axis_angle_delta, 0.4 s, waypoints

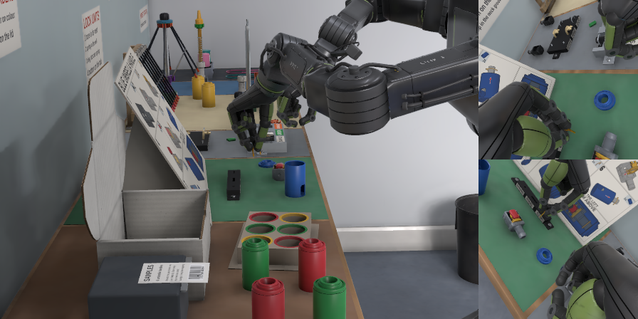R 401 -184 68, 0 1 -100, 91 42 1, 0, tips 17 37 106, 19 57 108, 7 44 74, -10 40 66, -21 40 59. L 495 -53 68, 0 0 -100, -71 71 0, 0, tips 15 -41 125, 24 -53 126, 6 -54 125, -10 -43 56, -22 -42 51. Base. Camera 504 1505 486, 2 -96 -28, -100 -1 -2

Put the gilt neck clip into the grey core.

right position: 0.0 0.0 0.0; gripper: 0.0; thumb: 0.0 0.0 0.0; middle: 0.0 0.0 0.0; ring: 0.0 0.0 0.0; little: 0.0 0.0 0.0
left position: -1.2 -0.4 0.0; rotation: -0.01 0.02 -1.00 16.7; gripper: 0.0; thumb: 0.1 -0.9 -0.3; index: -0.1 0.5 -0.2; middle: 0.0 0.3 -0.2; ring: 0.0 0.1 0.0; little: 0.0 0.0 0.0
base: 0.0 0.0 0.0
